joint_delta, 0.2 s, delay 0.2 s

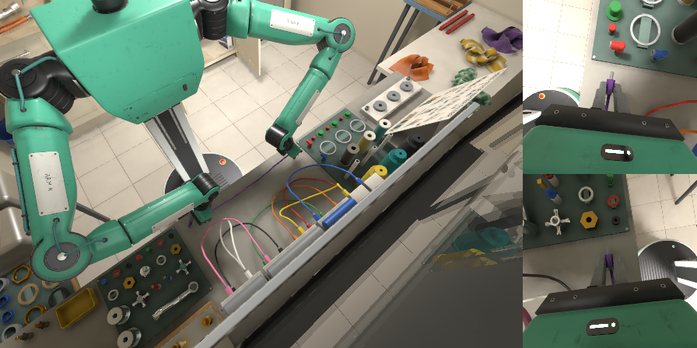R joints 71 25 -113 111 -117 99 5, 409 -159 53, 0 -49 -87, -100 0 0, 15. L joints 74 52 -117 119 -128 91 -12, 414 348 59, 2 49 -87, 100 -2 0, 15. Torso joints 786. Base. Camera 756 -107 923, -35 28 -89, 63 78 0

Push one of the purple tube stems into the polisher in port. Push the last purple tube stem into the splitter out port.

R599483483579543515454485 L582520497591509546416485 T501 B500500500
